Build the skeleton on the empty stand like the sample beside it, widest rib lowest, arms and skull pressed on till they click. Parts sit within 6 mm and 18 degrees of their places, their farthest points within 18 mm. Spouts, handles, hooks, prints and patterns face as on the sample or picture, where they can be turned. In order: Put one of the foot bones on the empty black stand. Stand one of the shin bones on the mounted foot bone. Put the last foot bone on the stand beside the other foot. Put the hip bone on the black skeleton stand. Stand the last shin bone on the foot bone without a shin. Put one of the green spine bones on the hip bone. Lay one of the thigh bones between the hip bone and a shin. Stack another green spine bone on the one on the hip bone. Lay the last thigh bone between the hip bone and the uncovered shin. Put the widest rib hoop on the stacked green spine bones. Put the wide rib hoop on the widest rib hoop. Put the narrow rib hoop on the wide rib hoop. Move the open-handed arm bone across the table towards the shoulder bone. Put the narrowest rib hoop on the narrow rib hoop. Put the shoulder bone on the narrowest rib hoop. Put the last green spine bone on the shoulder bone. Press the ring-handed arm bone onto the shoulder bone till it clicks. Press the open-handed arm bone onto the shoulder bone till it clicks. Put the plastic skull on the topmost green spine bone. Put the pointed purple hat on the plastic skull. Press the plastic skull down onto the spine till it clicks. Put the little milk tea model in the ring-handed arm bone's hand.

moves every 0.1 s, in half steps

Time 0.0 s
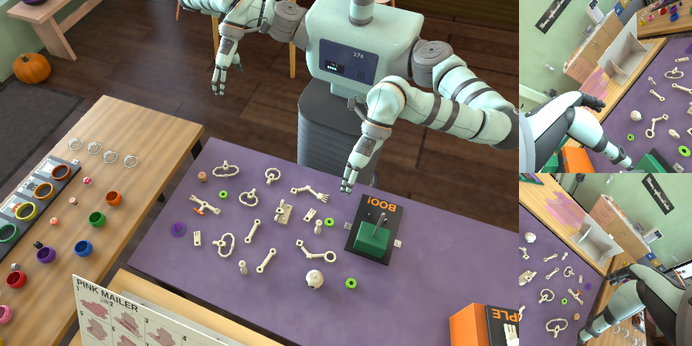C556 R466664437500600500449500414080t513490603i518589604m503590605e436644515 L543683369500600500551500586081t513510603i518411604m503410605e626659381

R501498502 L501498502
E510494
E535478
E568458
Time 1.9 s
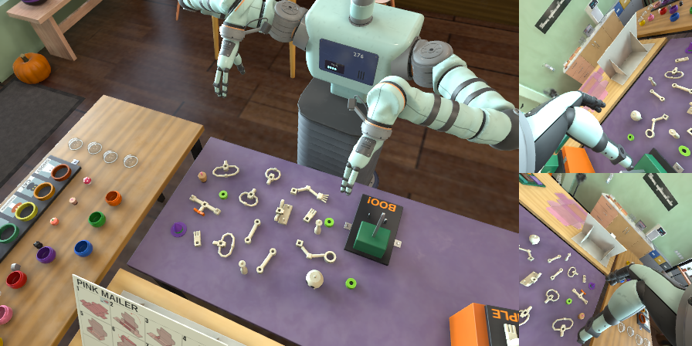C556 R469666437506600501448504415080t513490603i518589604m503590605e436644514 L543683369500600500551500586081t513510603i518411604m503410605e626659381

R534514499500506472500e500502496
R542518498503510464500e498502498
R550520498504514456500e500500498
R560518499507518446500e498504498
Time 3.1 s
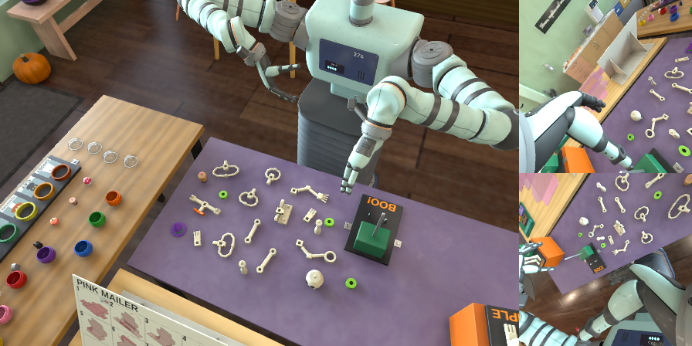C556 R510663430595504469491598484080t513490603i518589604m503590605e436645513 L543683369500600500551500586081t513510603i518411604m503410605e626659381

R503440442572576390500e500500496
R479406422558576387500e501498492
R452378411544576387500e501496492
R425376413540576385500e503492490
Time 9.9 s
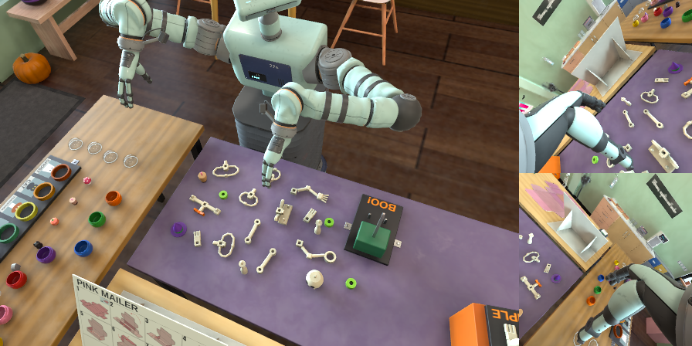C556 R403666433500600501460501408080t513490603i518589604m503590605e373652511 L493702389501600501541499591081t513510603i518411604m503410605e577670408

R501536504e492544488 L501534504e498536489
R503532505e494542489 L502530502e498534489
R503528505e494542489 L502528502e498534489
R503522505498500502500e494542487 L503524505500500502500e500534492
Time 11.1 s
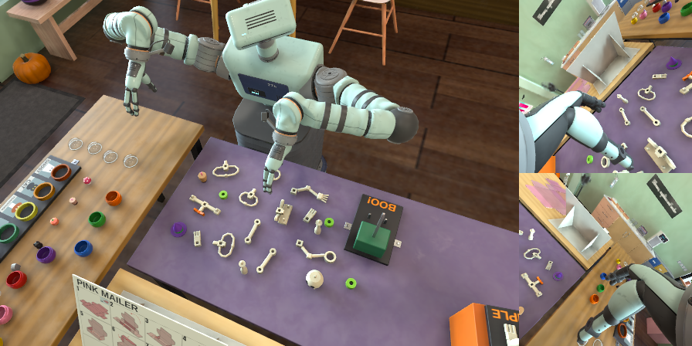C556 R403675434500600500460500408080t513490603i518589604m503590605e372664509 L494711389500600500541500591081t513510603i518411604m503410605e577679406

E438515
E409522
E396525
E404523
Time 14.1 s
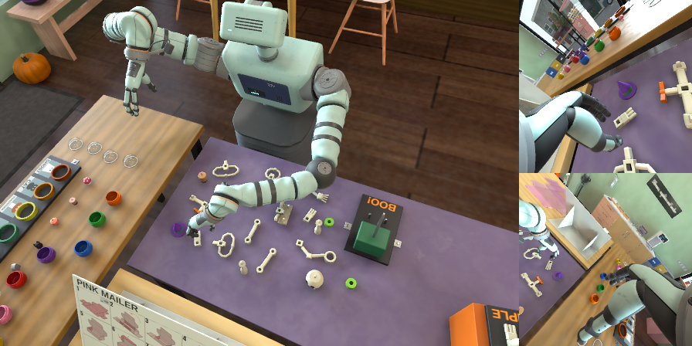C556 R403676434500600500460500408080t513490603i518589604m503590605e372664509 L436756370501600501597499524035t513484604i518437605m504437605e526719397

L459536488496514501500
L474526493496508501500
L488514496
L497504499
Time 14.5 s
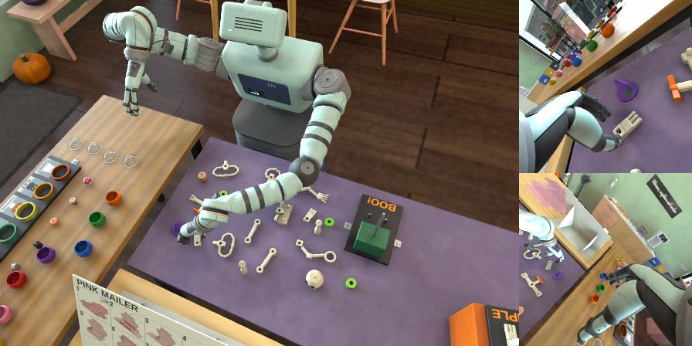C556 R403676434500600500460500408080t513490603i518589604m503590605e372664509 L428764367500600500599500515035t513484604i518437605m504437605e516722401

L502500499
L503498501500500500500
hold
hold
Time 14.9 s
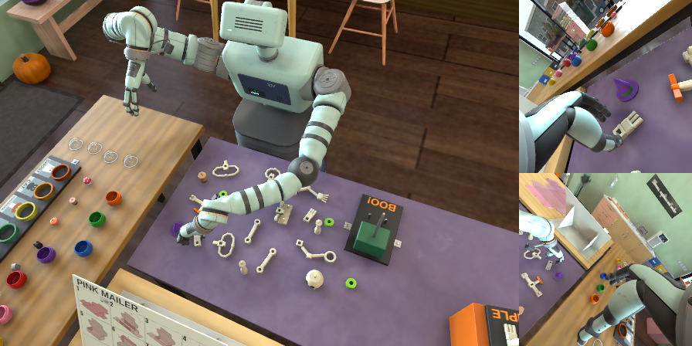C556 R403676434500600500460500408080t513490603i518589604m503590605e372664509 L427765367500600500599500515035t513484604i518437605m504437605e516722401

hold
hold
L505494502
L505492502
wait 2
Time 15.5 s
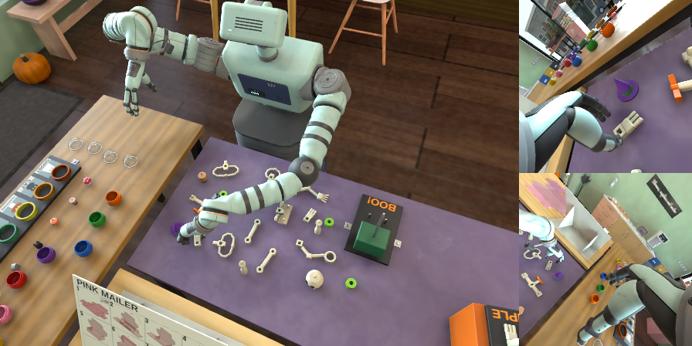C556 R403676434500600500460500408080t513490603i518589604m503590605e372664509 L427764367500600500599500515035t513484604i518437605m504437605e516722401

L505510507500498500500t500499500i500501500
L507522508501494502500t500495500i500505500m500504500
L506524504
L503516503t500495500i500505500m500504500
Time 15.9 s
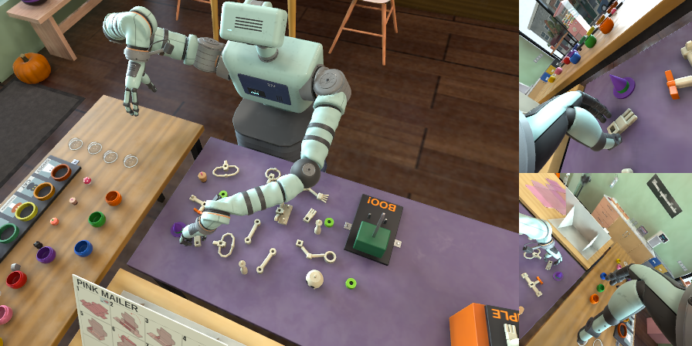C556 R403676434500600500460500408080t513490603i518589604m503590605e372664509 L428768367499600500599501517028t513481605i518441605m504439605e518724401

L503510503t500500499i500501500m500499500
L503504503t500495499i500504499m500501500
Lt500499500i500501500m500502500
Lt500497500i500502500m500501500
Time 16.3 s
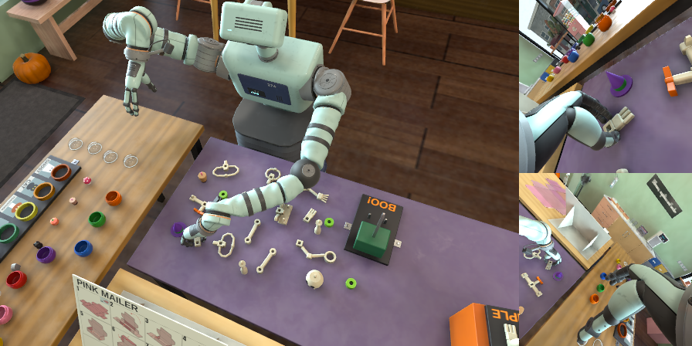C556 R403676434500600500460500408080t513490603i518589604m503590605e372664509 L428770368499600500599500517022t513477604i518444605m504441605e518725401

Lt501491498i500507499m500503499
Lt500500501i500499500m500502500
Lt500496501i500505500m500505501
Lt500495501m500505501
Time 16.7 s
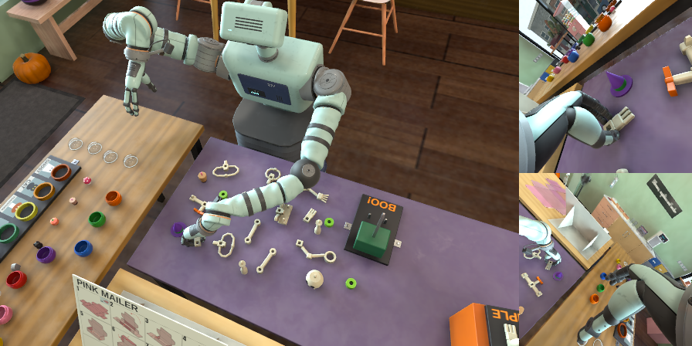C556 R403676434500600500460500408080t513490603i518589604m503590605e372664509 L428770368499600500599501517019t513476605i518445605m504444605e518725401

Lt499494501i501504500m500505501
L503498501t499492500m500505500
Lt500487498m499506500
Lt500485497m499507499
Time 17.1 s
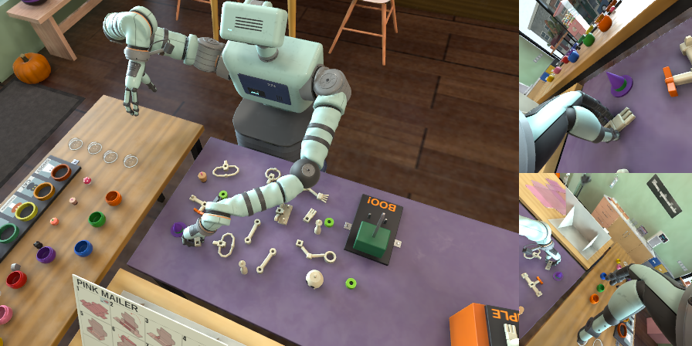C556 R403676434500600500460500408080t513490603i518589604m503590605e372664509 L428770367499600500599501517016t512475607i519446606m503447607e518725401

Lt499487497
hold
hold
hold
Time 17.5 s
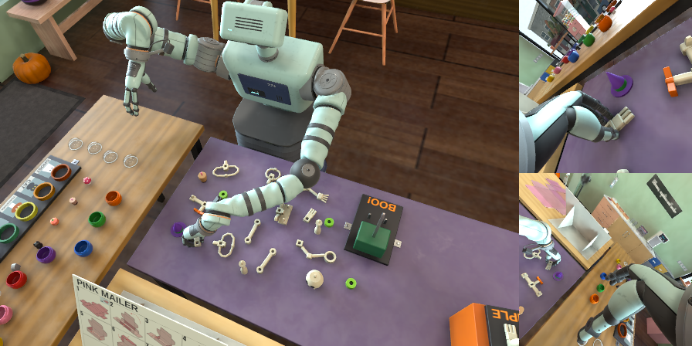C556 R403676434500600500460500408080t513490603i518589604m503590605e372664509 L428770367499600500599501517016t512474607i519445606m502447608e518725401

R514512492t500505501i500495501m500494500 L510488505
R525528482500498500500t500511501i500489501m500489500 L520476507
R537544473500494500500t500511501i500488501m500488500 L537470513500504500500
R546556465500492500500t500512500i500489500m500488500 L557468521500508500500
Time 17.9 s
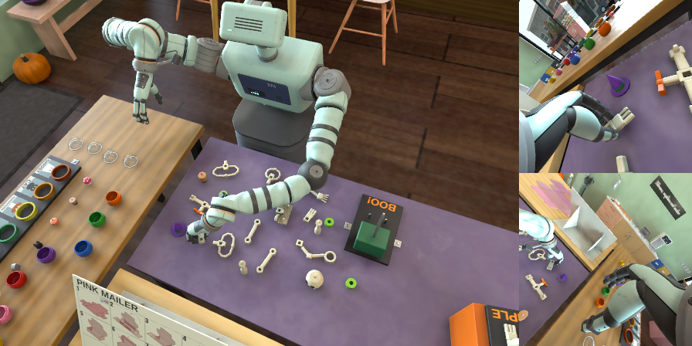C556 R409684429500600500462500407064t513500605i518577606m503578605e372665505 L434765369499600500599501515016t512474606i519445606m502446608e523724399

R553566460500490500500t500511500i500489500m500488500 L574468529500512500500
R556572457498488501500t500512500i500489500m500488500 L586470533502516499500
R556574457498488501500t500502500i500497500m500496500 L590474534502518499500e588492489
R554572457499486498500t500506500i500498500m500499500 L592476533502520499500
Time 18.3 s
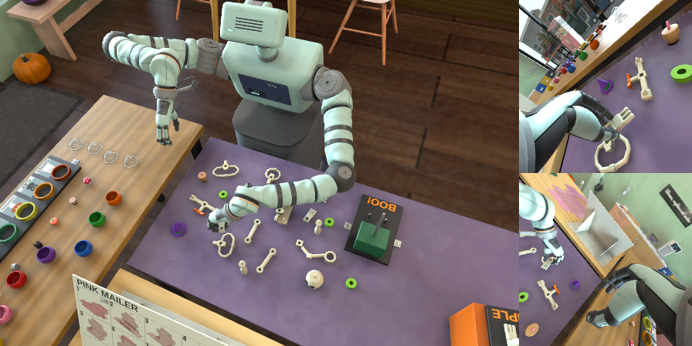C556 R419698421499600500469500405043t513511605i518567606m503567605e373670493 L449760375499600499600501505016t512474606i519445606m502446608e543723396

R554572457499484498500t500501500i500497500m500498500 L593480535502524499500
R554574456500484500500t500504500i500495500m500495500 L594482537502526499500
R554574456498486501500t500501500i500499500m500498500 L593482535502524499500
R554574457497486499500t500508499i500495499m500498499 L593482535501524497500
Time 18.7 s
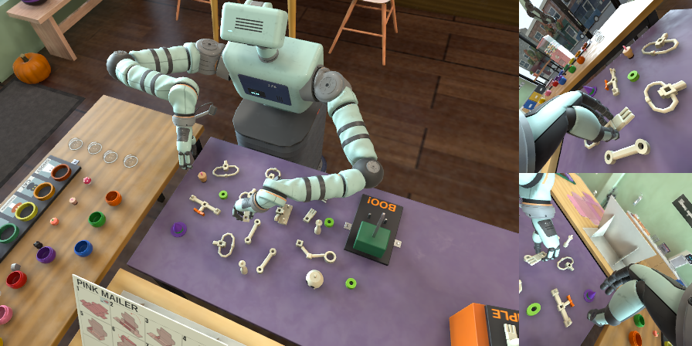C556 R431715410499600501481500402038t513513605i518564606m504564605e376678479 L470757383499600499599501488016t512474606i519445606m502446608e563721398

R554572457499486498500t500501500i500499500m500498500 L591482535501526497500
R552572456500486500500t500503500i500496500m500498500 L591482535502524499500
R552574456498486501500t500499500i500501500 L591482535502522499500
R552574458497488499500 L591484535502522499500
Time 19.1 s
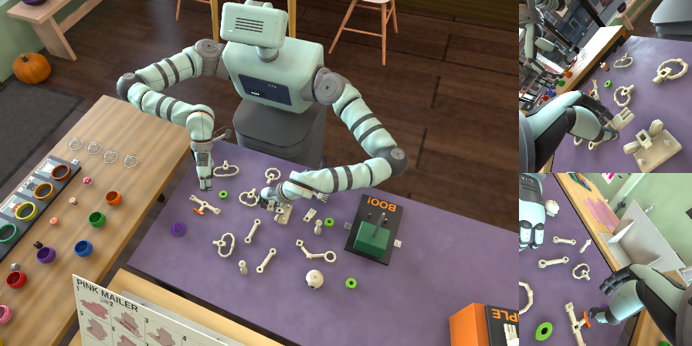C556 R443732400499600501492501400032t513517605i518561605m504562605e383689465 L490753390499600499596501470016t512474606i519445606m502446608e580717404

R549568460497490499500 L583484532502518499500
R542558464498492501500 L571484528501514497500
R532546472498494501500 L555488521501510497500
R521532481 L539490517502506499500
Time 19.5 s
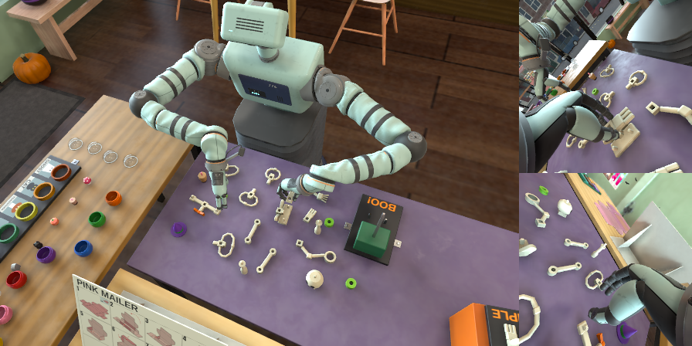C556 R453747392499600500498500400034t513516604i518563605m504562605e391699457 L507751396500600499592500460016t512474606i519445606m502446608e593710412

R510516492 L521492511
R504506499499500498500 L509496507
hold
R498496501 L501496502
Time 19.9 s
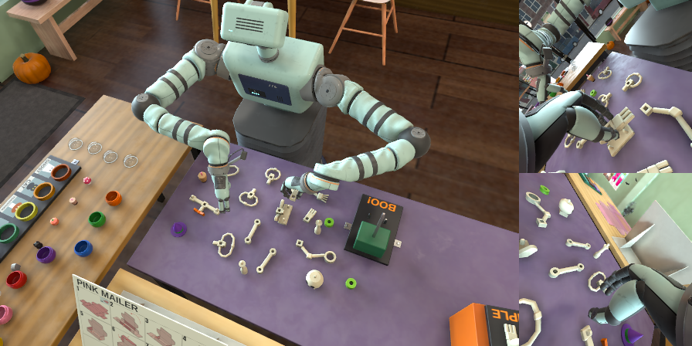C556 R455749391500600500498500400034t513516604i518563605m504562605e392702455 L509750397500600500591500459016t512474606i519445606m502446608e596708414

hold
hold
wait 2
R497496503 L497498503
L495498504
